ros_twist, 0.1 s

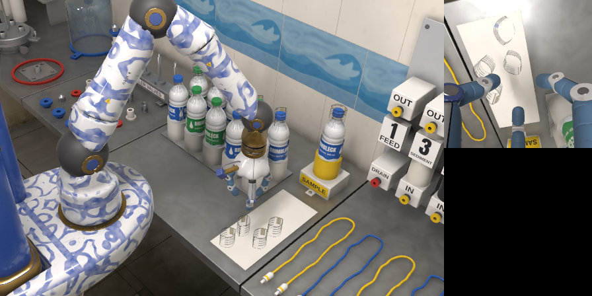R 388 -203 121, -1 1 -100, 67 75 0, 52, tips 0 -34 147, 29 17 146, -29 17 147. Base. Camera -342 -814 1027, 56 55 -62, 72 -69 4

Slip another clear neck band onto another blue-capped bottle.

twist: {linear: {x: -0.043, y: -0.018, z: -0.159}, angular: {x: 0.00, y: 0.00, z: 0.00}}
gripper: {position: 0.052}
thumb: {thumb_x: 0.000, thumb_y: 0.000, thumb_z: 0.000}
index: {index_x: 0.000, index_y: 0.000, index_z: 0.000}
middle: {middle_x: 0.000, middle_y: 0.000, middle_z: 0.000}
cmd_vel: {linear: {x: 0.000, y: 0.000}, angular: {z: 0.00}}
